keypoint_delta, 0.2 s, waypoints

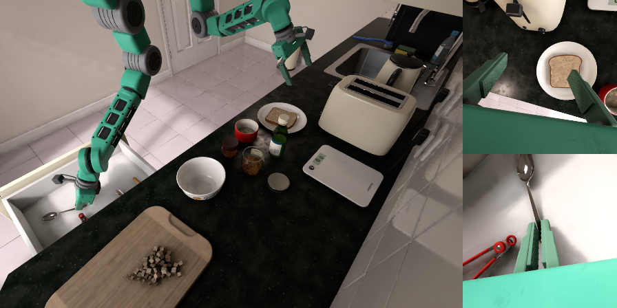R -535 782 444, -48 85 -22, -42 0 91, 7. L 256 432 811, 50 87 -6, -66 33 -67, 104. Base. Camera 784, 2 73 68, 100 -2 0

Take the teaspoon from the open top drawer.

R500487500497500507503500493 L500500500 B500500500
